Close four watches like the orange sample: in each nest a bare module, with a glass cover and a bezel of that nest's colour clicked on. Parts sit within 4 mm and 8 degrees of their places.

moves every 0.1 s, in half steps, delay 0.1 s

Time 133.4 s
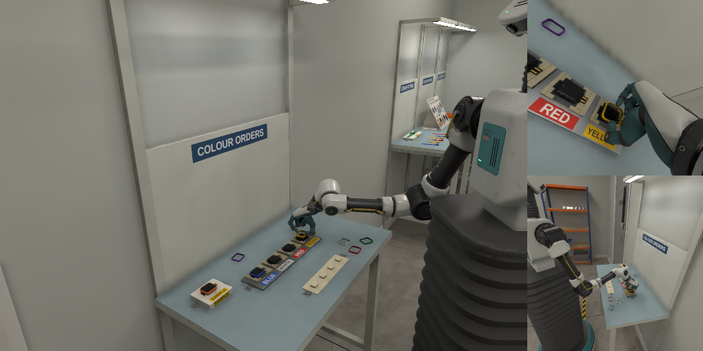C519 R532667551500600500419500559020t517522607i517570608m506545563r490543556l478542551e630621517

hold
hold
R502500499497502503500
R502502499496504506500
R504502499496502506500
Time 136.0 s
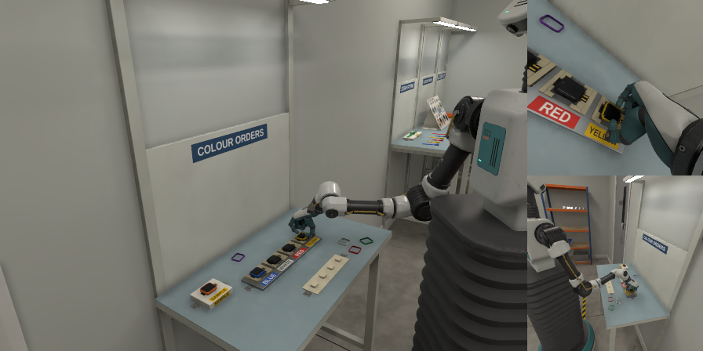C519 R532669551500600500420500560016t516524606i517568608m506543574r490540566l479539559e630622516

Rt501500500
Rt500503498i501494498m500500499r500500499l500500499
Rt500501500i500499500m500501500r500499500l500499500
Rt500505498i501494498m500500499r500500499l500500499
R501504497t500499501i500503501m500500501r500500501l500500501
R501510497
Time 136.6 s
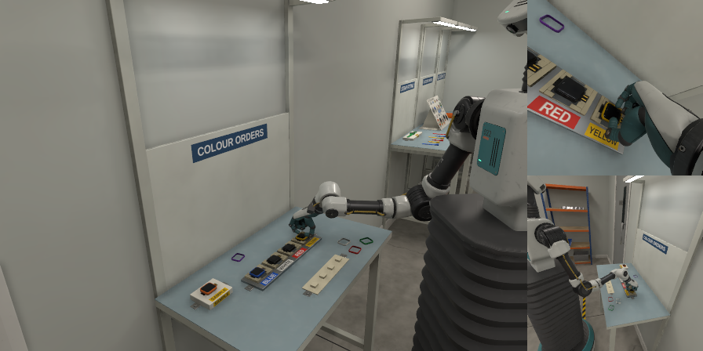C519 R532669551500600500420500560011t517528606i518565607m506544574r490540566l479539559e630622516

R503514497
R503516497t500498501
R505522496i499502501l500500499
R505528496t500498502i499503502
R507534496t500497503
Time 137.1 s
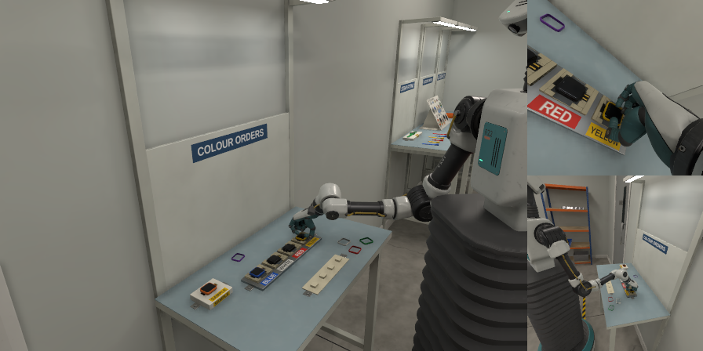C519 R532670551499600501420498560011t517528605i518566606m506543575r490540566l478539560e630622516

R508538497i499503503
Rt501497504i499503504
R508538497t501501502i500500502m500500499r500500499
Rt501505501i500495500m500500497r500500497l501500498
Rt501510499i501491498
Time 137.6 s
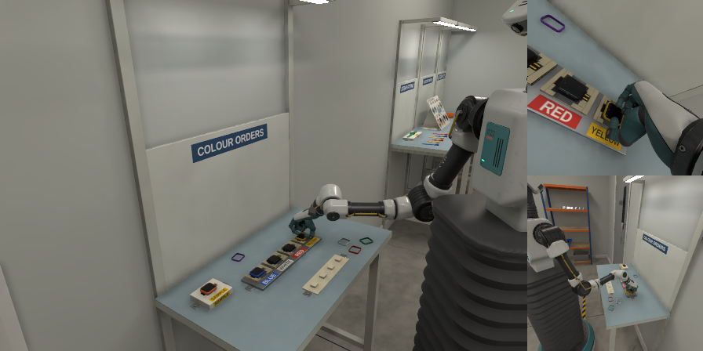C519 R532670551498600501420497560011t517528604i518566605m506543575r490540566l478539559e629622515

Rm500500497r500500497l501501497
R509534497t501505502i500496501m500500497r500500497
R509520495t501496505i499502505m500500497r500500497l501500498
R509508495t500490506i498508506m500500497r500500497l500500498
R506496498m500500497r500501498
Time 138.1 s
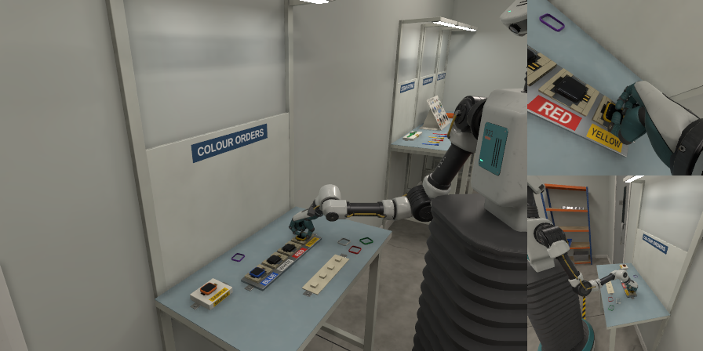C519 R531671551498600501420498560000t517538601i519559602m506543569r490540562l479540556e629622515

R504488499m500501499r500501499
R502482499t500493502i499505502m500500502r500501501l500500501
R501478497t500493501i499506501m500500505r499500503
Rt499493500i499506500m500500506r499500504l500500502
Ri499505500m500500505r500501503
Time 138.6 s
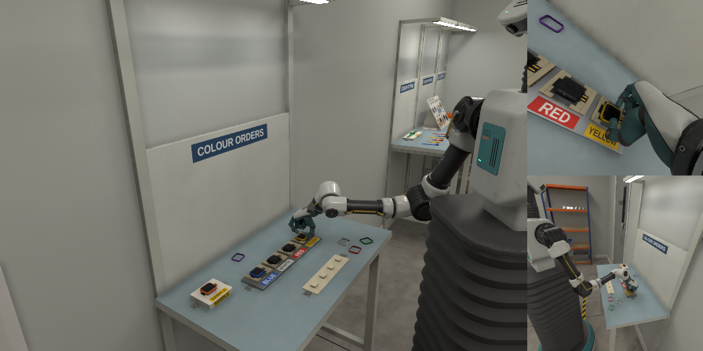C519 R532668551500600500420500560015t517526606i517568607m506543569r490541561l479540555e630622516

R501496497r500500502l500500502
Rr500500502
Rl500500502
R503488497t500495501i500505500
R513474494r500499501
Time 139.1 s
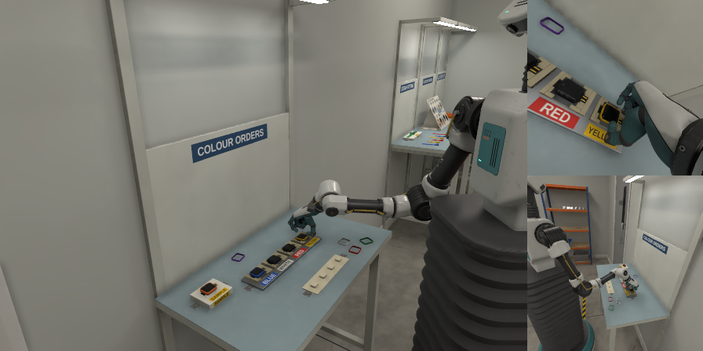C519 R532667551500600500420500560022t516521606i516573607m506543574r490541565l478540558e630622516

R535466484
R568472471l501499501
R598484459499498498500
R613492452499496498500
R618496448
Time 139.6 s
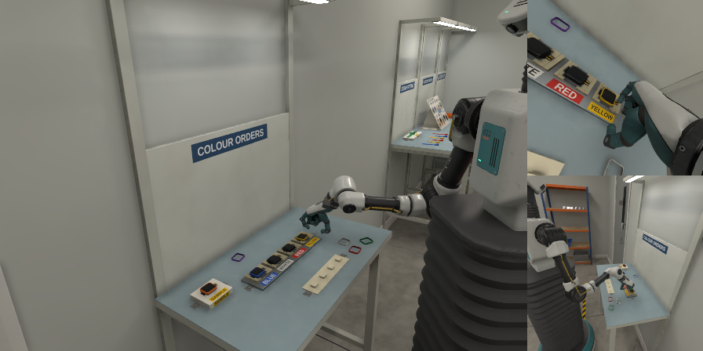C519 R547662545500600500420500560029t516516607i516578607m506543574r490540566l479539559e643622519

R618500448500498500500
R612504450500498500500
R601512454
R575520467499498498500
R546530479499498498500
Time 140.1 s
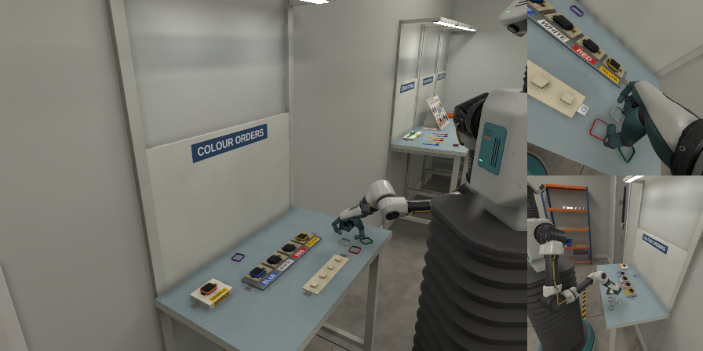C519 R575663534500600501419499558029t516516607i516578607m506543574r490540566l479539559e673619516

R520528489
R503516497
R497504499
hold
hold
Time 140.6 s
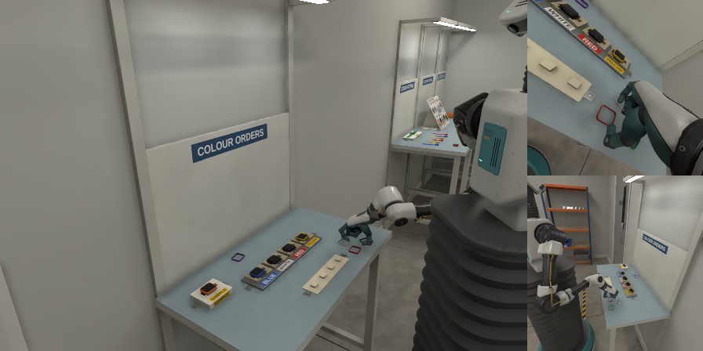C519 R579668532500600500418500558029t516516607i516578608m506543574r490540566l479539559e679617512

hold
hold
R497498497
R495498497
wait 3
R499510496
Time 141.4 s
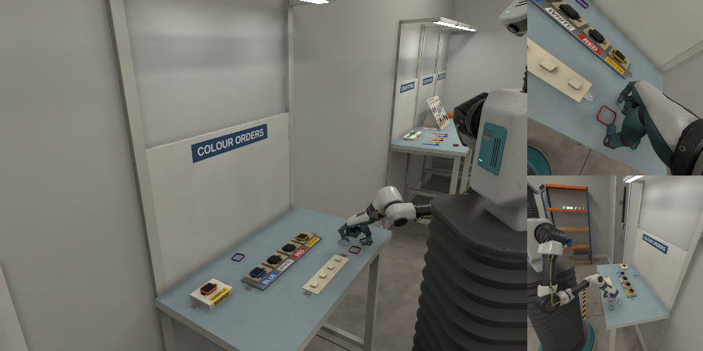C519 R579668532500600500418500558029t516516607i516578608m506543574r490540566l479539559e679618512

R501522496
R501528496
R499524498
R497518499
R497512499t500505499i500495500
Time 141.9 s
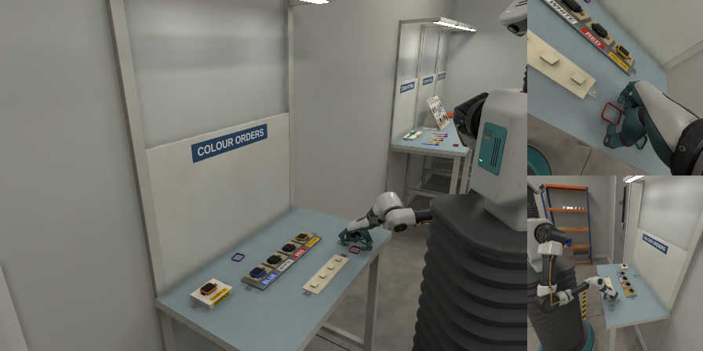C519 R579673532500600500418500558029t516516607i516578608m506543574r490540566l479539559e679618510

hold
Ri500495500
R499498498t501503500i501495500
Ri501495500
Rt501502500i501495500
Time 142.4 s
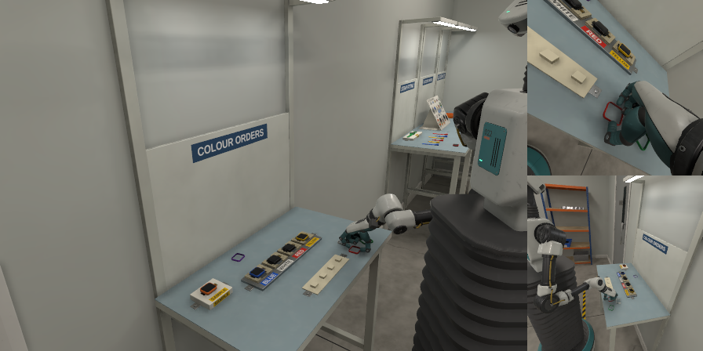C519 R579675532500600500418500558021t517521606i517571608m506543574r490540566l479539559e678619509

Rt500499500i499500500
Rt499500499i500498499m500500499r500500499
Rt499503499i500496498m500500497r500500497l500500497
Rt500505499i501494498l501500497
Rm500500497r500500497
R497492499m500500497r500500497l501501497
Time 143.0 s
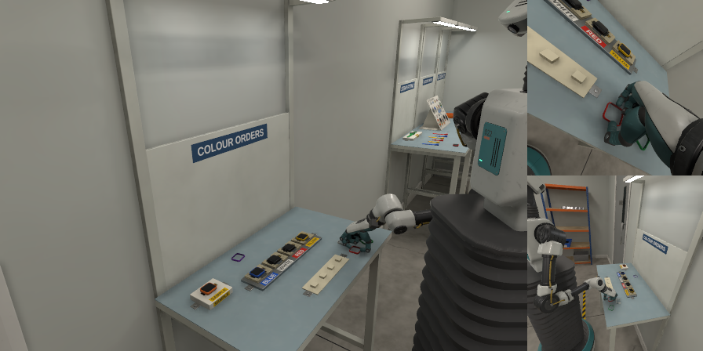C519 R579675532500600500418500558020t516521607i517570607m506543572r490540564l479539557e678619509

R497484499m500500497
R497464499m500500497r500500497
R493448498500500500500t500504498m500500497r500500497l500500498
R472444497
R442452498m500500497r500501497l500500498
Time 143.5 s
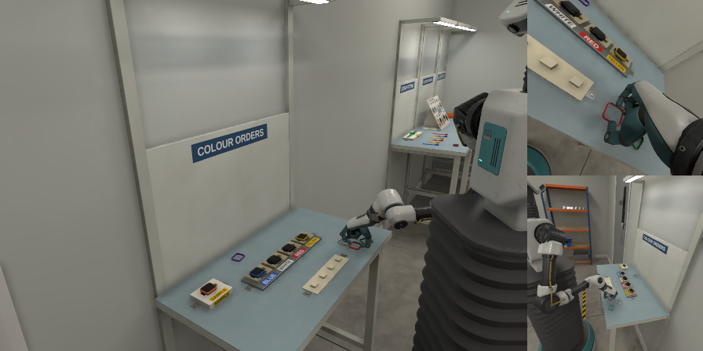C519 R579669532500600500418500558020t517522607i517570608m506544568r490540560l479540554e679618511

R405468500
R378482500500502500500m500500497l500501498
R363490499
R363494499500502500500m500501498r500501499l500501499
R363496499
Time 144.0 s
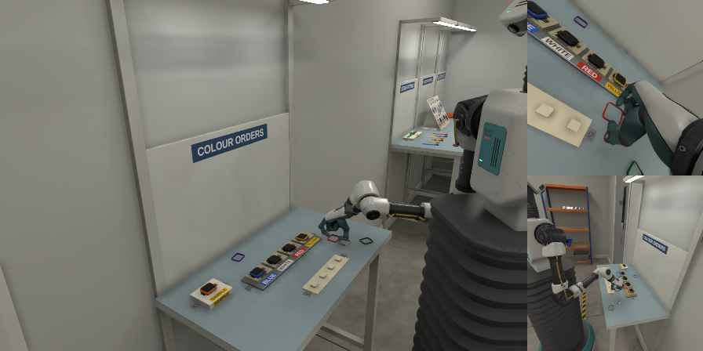C519 R555662532500600500419500558020t517522607i517570608m506544564r490540557l478541551e654626507

R365500500500502500500
R374502500m500501500r499501499l500501500
R388508499
R423518498
R460526499
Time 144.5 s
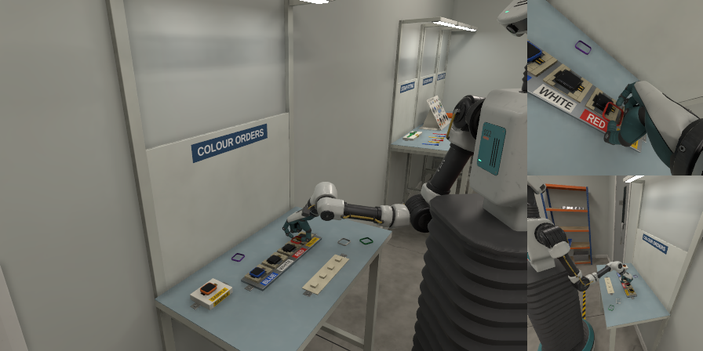C519 R523663532501600499419501559021t517522607i517570608m506545563r490542556l478542551e620623500

R489520499
R499506498
R504498499501502502500
hold
hold
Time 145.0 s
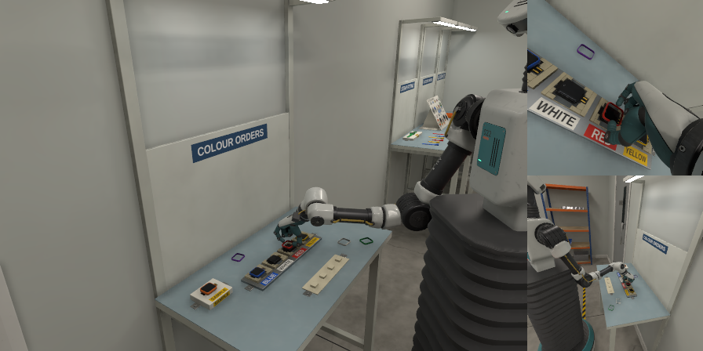C519 R517667532500600500420500559021t517522607i517570608m506545563r490542556l478542551e615621499

hold
hold
hold
R504494499
hold
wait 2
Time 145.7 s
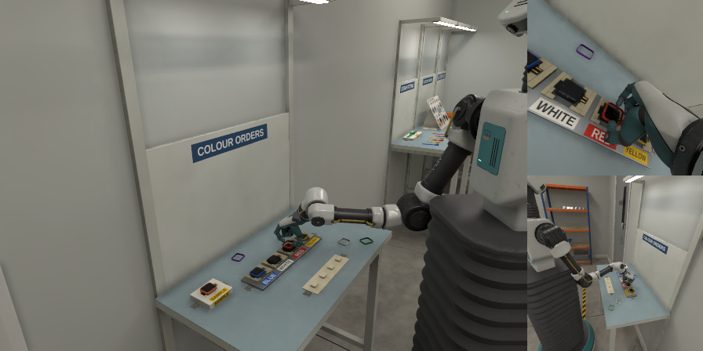C519 R518667532500600500420500560021t517522607i517570608m506545563r490542556l478542551e616622499

R502498499498498501500
R502500499498496501500
R502502499
R501504497
R501504497
R501506497
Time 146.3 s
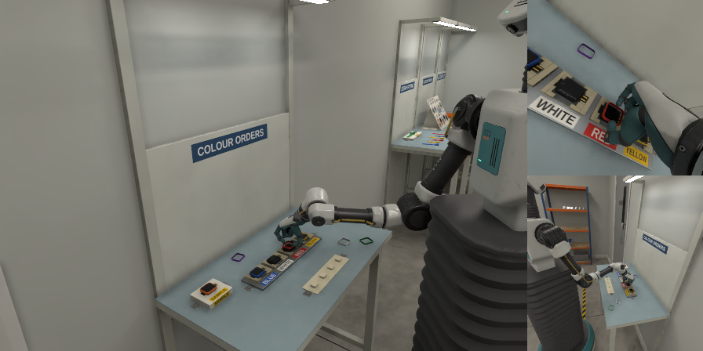C519 R518668532500600499419501558021t517522607i517570608m506545563r490542556l478542551e616622500

R501506497
R501506497
R501504497
hold
R501500497
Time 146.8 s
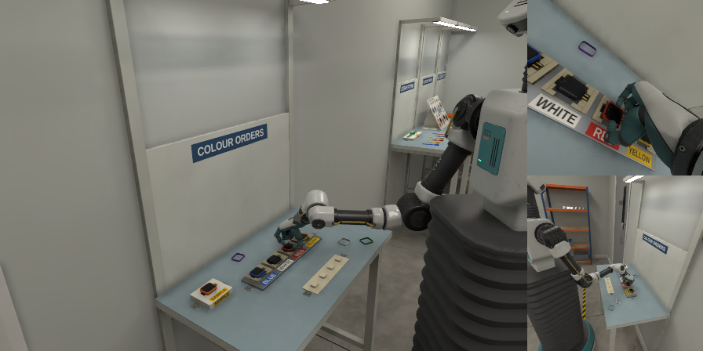C519 R518670532500600499419501558021t517522607i517570608m506545563r490542556l478542551e616622500

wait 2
R501498497t499502499i500497499
R502496499t500500501i500499500
R504492499t500498500i500502500
R504490501502500499500t500497500i500503500
R504490499t500498499m500500501r500500501l500500501
Rm500499505r500500503l501498503
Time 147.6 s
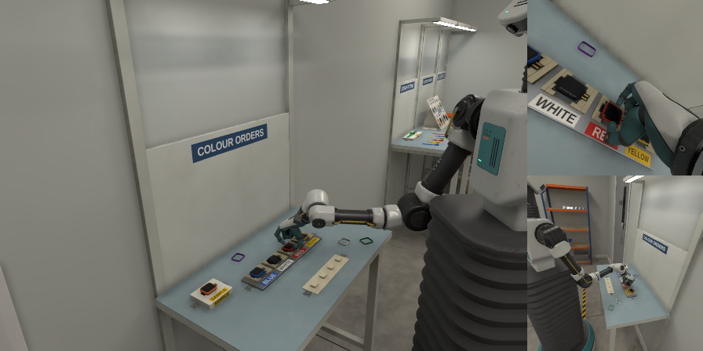C519 R518669533500600499419500558024t517520607i517572608m506545563r490542556l478542551e616622500

Rt500501500m500498507r500499504l501497504
Rt500505500i500495500m500499510r500498509l501497508
hold
R502496499t500505500i500495500
hold
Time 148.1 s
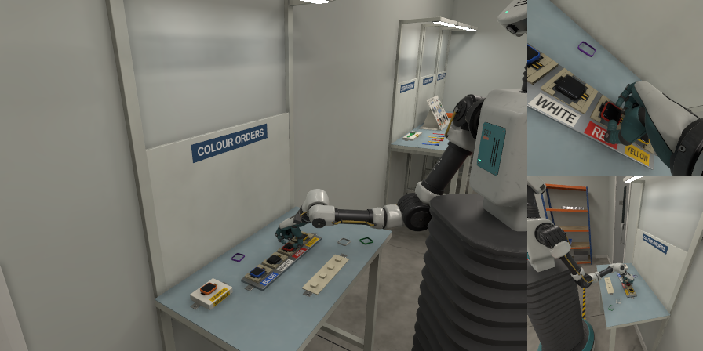C519 R518669532500600500419500558018t517523607i517569608m506544574r490540565l479538559e616622500

Rt500502500i500499500
Rt500499500
R501498497t500503498i501494498m500500499r500500499l500501499
R501504497t500501500i500499500m500499500r501500500l500501500
R501510497i500501500
R503512497m500500501
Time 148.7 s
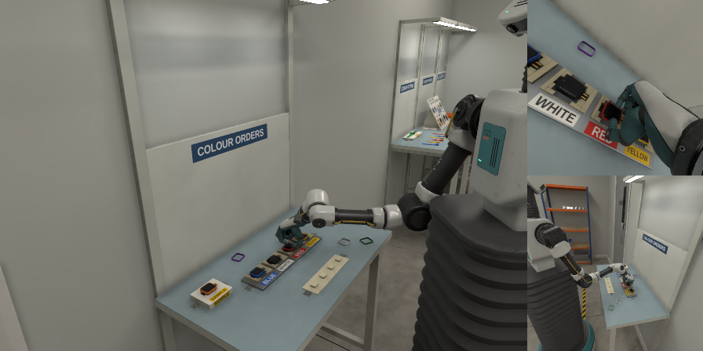C519 R518669533500600500419500558012t517527606i518564607m506544573r490540566l478539559e616622500

R505516496
R505522496r499500500
R506528498i499503502
R508534497t501498502
R508538497i499503503
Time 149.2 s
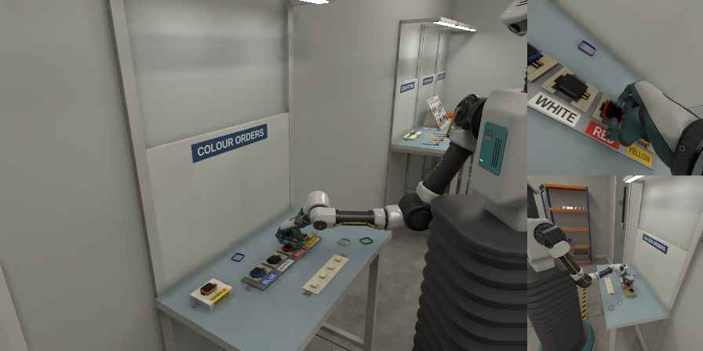C519 R518670532499600500419499558012t517528605i518566606m506544574r490540566l478539560e616622500

R508538497i499503504
Rt501501502i500500502m500500499l501500499
Rt501507500i501494500m500500497r500501498l501500498
Rt502512498i502490498r500500497l501500497
Ri502489498m500500497
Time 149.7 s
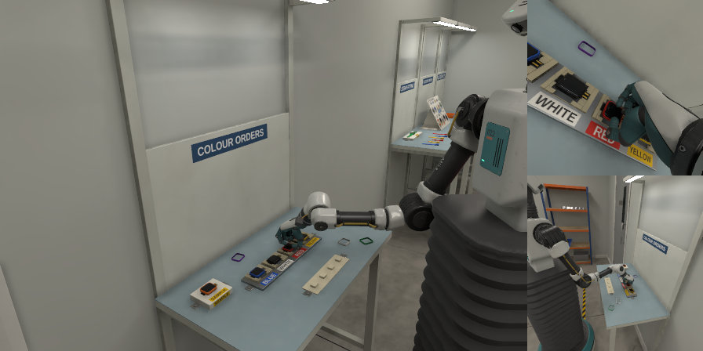C519 R518670532498600500419498558010t517529603i518566604m506544573r490540566l479540559e616622500

R509532495t501507501i500494500m500500497r500500497l501500497
R511520494t500497504i499501504m500500497r500500497
R509508495501500496500t500490506i498509506m500500497l500500498
R505494496t500487506i498511507m500500497r500501497l500500498
R501486497t500489506r500501499
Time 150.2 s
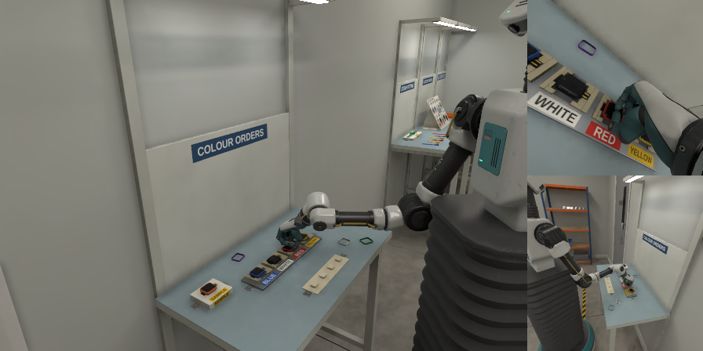C519 R518671533499600500419499558000t518538601i519557602m507544569r490540561l479540555e617622500

R499480498t499492503i498507503m500500501r500501501l500500501
R499478498t499493501i499507501m500500505r500500502l501499502
R501482497t499493501i499507500m500500506l500499505
Rt499494500m500500506r500500502
Rr500500502l500500503
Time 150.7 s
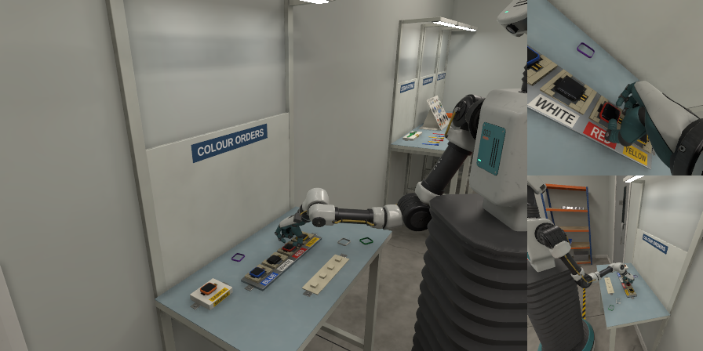C519 R518667533500600500419500558018t517523607i517571608m507544571r490540562l479539556e616622500

Rt500499499r500500502
Rr500500502
R506488500t500496500i500504500r500500502
R516474503i499504500r500500502
R544466511500504500500
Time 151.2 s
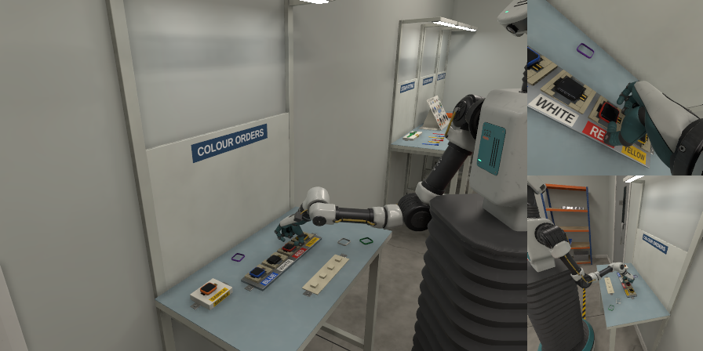C519 R519666533500600500419500558025t517519606i516575608m507544574r490540565l479539559e617622500

R582472519500506500500
R614484527500508500500i500501500
R628492531500510500500
R631496532500512500500
R631498532500512500500
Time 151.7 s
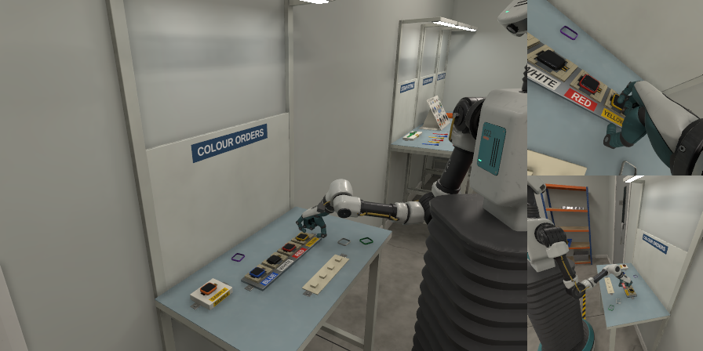C519 R542662539499600500423499564029t516517607i516578608m507544574r490540566l479539559e637625508

R626502532499510498500
R617510529499508498500
R592520522499506498500
R555530513500504500500
R523528505
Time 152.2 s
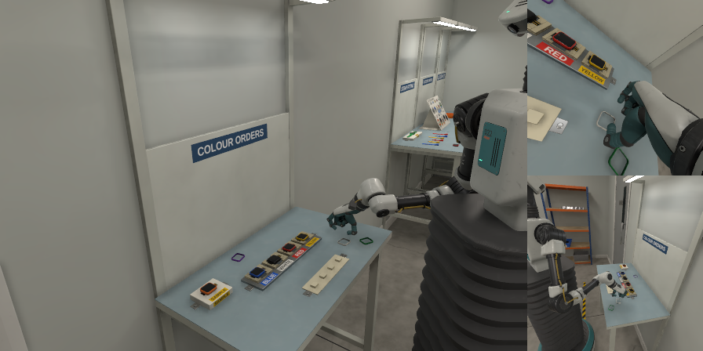C519 R571665547500600500428500569029t516517607i516578608m507544574r490540566l479539559e668616526

R506516500
hold
hold
hold
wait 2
R495500497
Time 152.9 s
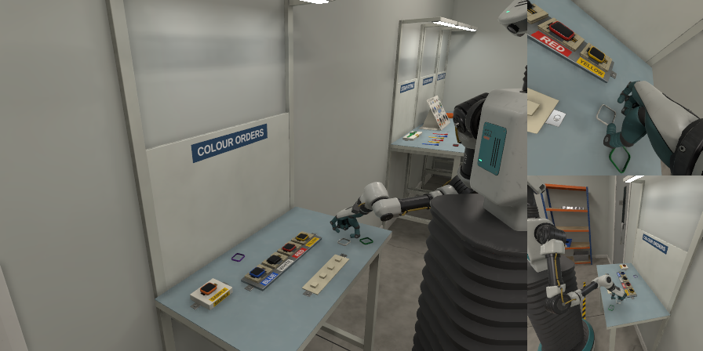C519 R573668547500600500428500570029t516517607i516578608m507544574r490540566l479539559e671615526

hold
hold
hold
R499508496500502500500
R499520496
R499526496
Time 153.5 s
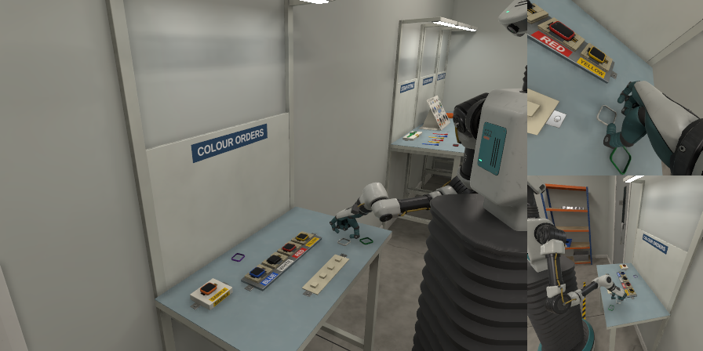C519 R572669547500600500428500570029t516517607i516578608m507544574r490540566l479539559e671616525

R499524498
R499518496
R499512498t500505500i500495500
hold
hold
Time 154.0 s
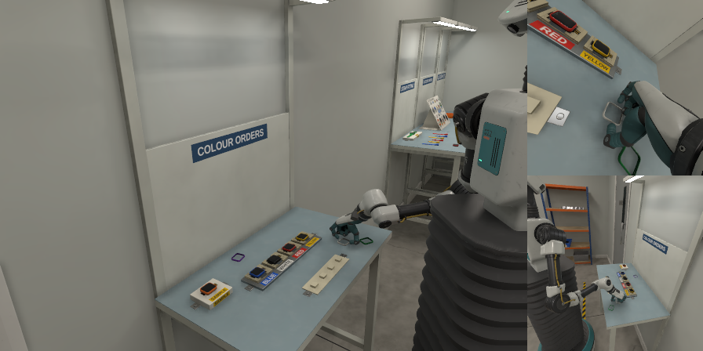C519 R572675547500600500429500570028t516517607i516577608m507544574r490540566l479539559e670618521

Rt501503500i501495500
R499498498i501495500
Ri500495500
Rt499497500i500499500
Rt499500499i500498499m500500499r500500499
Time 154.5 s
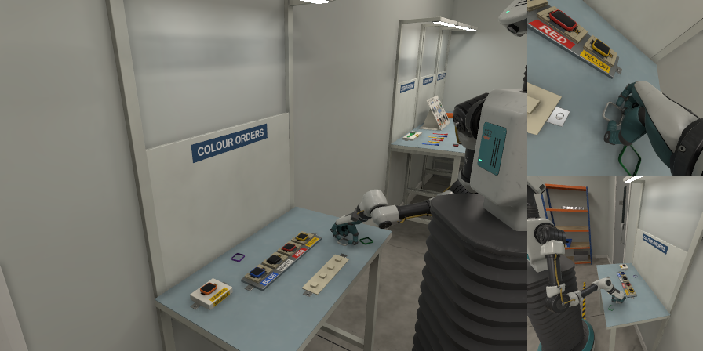C519 R572675547500600500429500570020t517522607i517570608m507544574r490540566l479539559e670618521

Rt500503498i501496498m500500497r500500497l501500497
Rt500505498i501495498
Rm500500497r500500497
R497492499t500504499i501494498m500500497r500500497l501500497
R497484499m500500497
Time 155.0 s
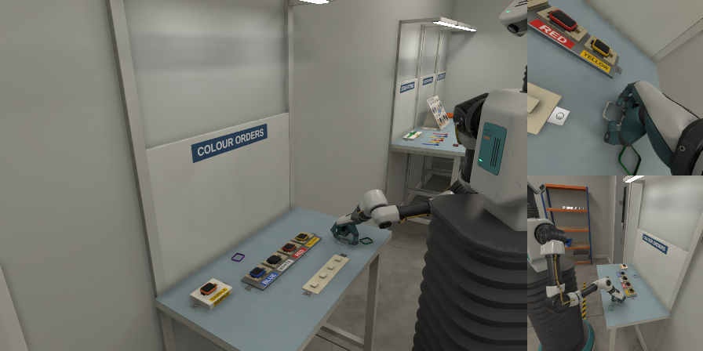C519 R572675547500600500429500570020t517522607i517570608m507544572r490540563l479539557e670618521

R497464499m500500497r500500497
R494446496m500500497r500500497l500500498
R474442485
R447452473499498498500m500500497r500501498l500501498
R412468456499496498500
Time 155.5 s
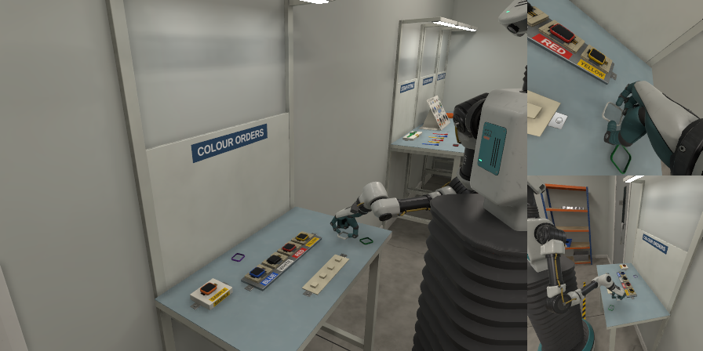C519 R571666546499600500429500570020t517522607i517570608m507544567r491540559l479539553e669616524

R387482445500494500500m500500497r499501499l500501499
R374492439502492499500
R374496439502492499500m500501498r499501499l500501499
R374498439500494500500
R377498440501494502500
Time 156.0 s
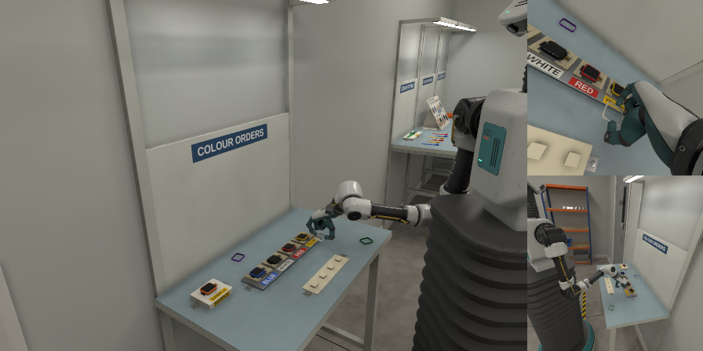C519 R547662535500600500426500567020t517522607i517570608m507544564r490541557l479540552e640627503

R377498440501494502500r500501499l500501499
R379498439501494502500
R386502441500494500500
R399508449500494500500
R431518464
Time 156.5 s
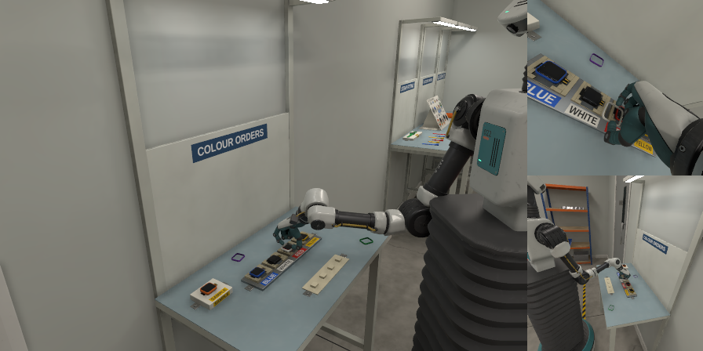C519 R513663518501600500422500562020t517522607i517570608m507545563r490542556l478542551e611620488

R464524480501498502500
R492520494
R499506498
hold
hold
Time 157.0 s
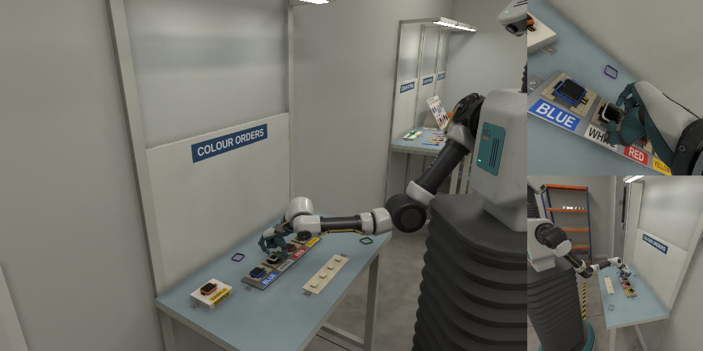C519 R503667513500600500420500561020t517522607i517570608m507545563r490542556l478542551e602615485

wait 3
R504496499
hold
R504496499
hold
hold
R502498499496498501500
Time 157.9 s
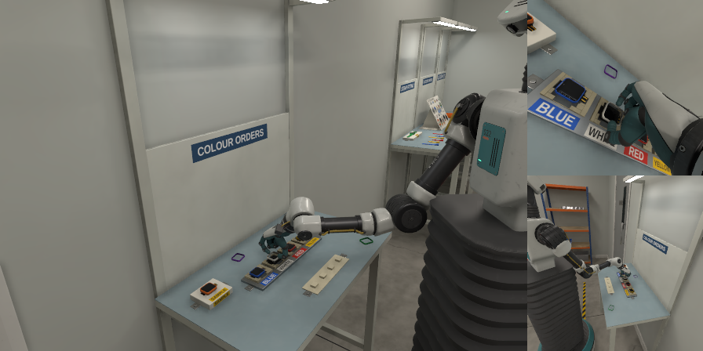C519 R503667513500600500421500561020t517522607i517570608m507545563r490542556l478542551e602616485

R502498499494498502500
R502500499
R502502499
R502504499
R501504497
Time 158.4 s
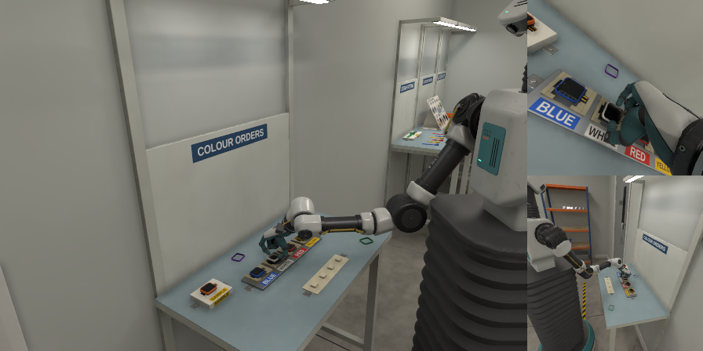C519 R504668513500600498420501560020t517522607i517570608m507545563r490542556l478542551e603616486

R501504497
R501506497
R502504499
R502502499
R501500497
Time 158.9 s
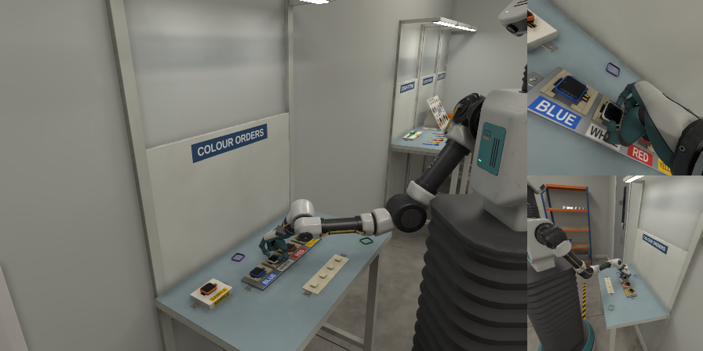C519 R503670513500600498420501560020t517522607i517570607m507545563r490542556l478542551e602616486

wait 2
R501498497t499502499i500497499
R503496497t500500501i500499500
R504492499502500499500t500498500i500502500
R506488498504500499500t500497500i500503500
Rt500498499m500500501r500500501l500500501
Rt500500499m500499505r500500503l500498504
Rm500498507r500499504l500499503
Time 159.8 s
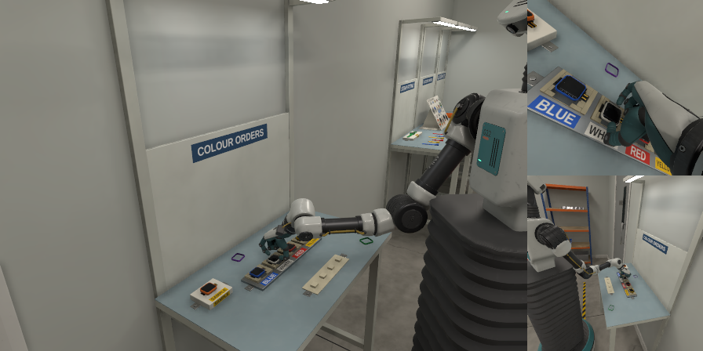C519 R504669513500600499420500560024t517519607i517573608m507545563r490542556l478542551e603616486

Rt500506500i500495500m500499510r500498509l501498508
hold
Ri500495500l501499505
hold
Rt500502500
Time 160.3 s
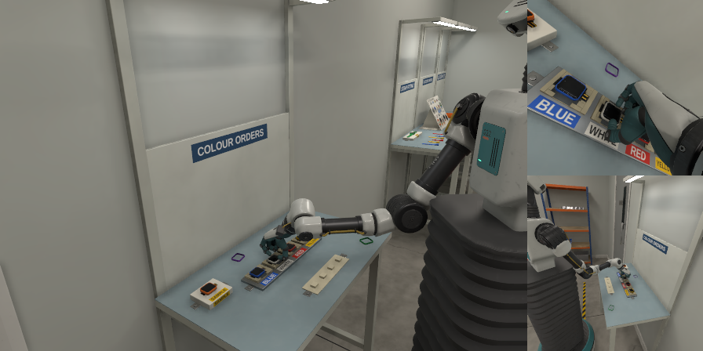C519 R504669513500600499420501560015t517525607i517567608m507543574r490540566l479539560e603616486

Rt500499499i500498499
Rt501507497i502490496m500500498r500500498l500500498
Rt500501499i500497499m499500500r500501500l500500499
R501500497t500500501i499503501m500500501r500500501l500500501
R501506497r500500501l500500501
R503512497
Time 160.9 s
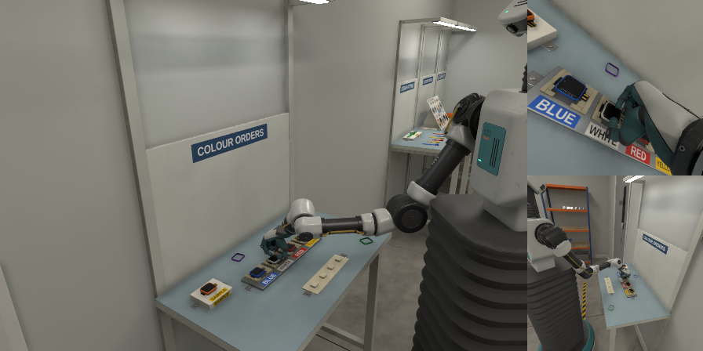C519 R504669513500600499420501560011t517527606i518565607m506543574r490540566l479539559e603616486

R504514499
R506520498502500499500
R508524497i500501502
R508530497
R510538499
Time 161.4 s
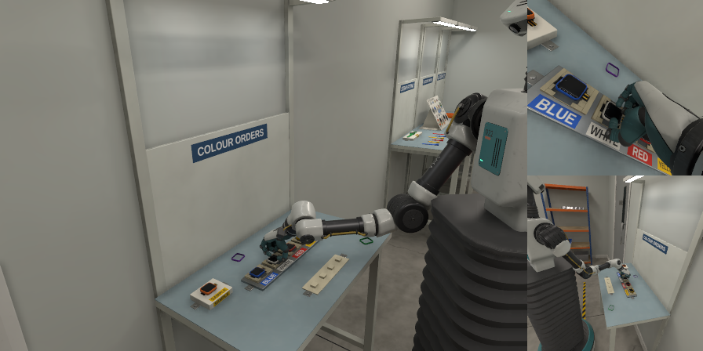C519 R504670513498600501420498560013t517527605i518567606m507543575r490540566l478539560e603616486

R510538499t501499502i499502503
R509538497
R509538497i499502503
Rt501503501i500497501m500500498r500500498l501500499
Rt501507500i501493499m500500497r500500497l501500497
Rt501509499i501492498
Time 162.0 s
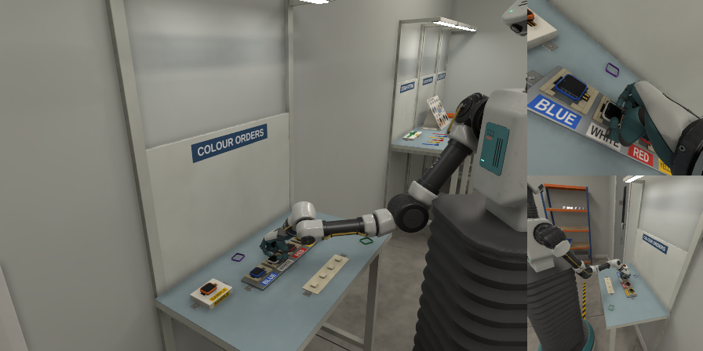C519 R504670514498600501420498560011t517528604i518566605m507543574r490540566l479539559e602616486

R509528497t501507501i500494500m500500497r500500497l501500497
R508514497t501500503i500500503m500500497r500500497l501500497
R508502497t500492505i498506505m500500497
R505490496t500490505r500500498l500500498
R505482496t500491504i499508504
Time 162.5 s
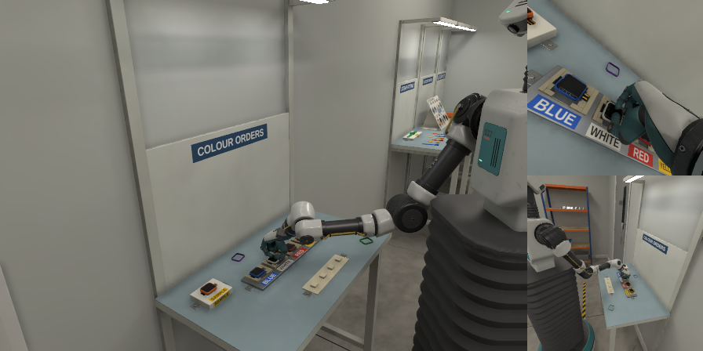C519 R504670514499600500420499560001t517536603i519560604m507543569r490540561l479539555e603616486

R503478497t500492503i499507502m500500502r500500502l500500502
R501480497t499493501i499507501m500500505r500500504l500500503
R501488497t499494500i499506500m499500506
Rl500500502
Rr500500502l500500502
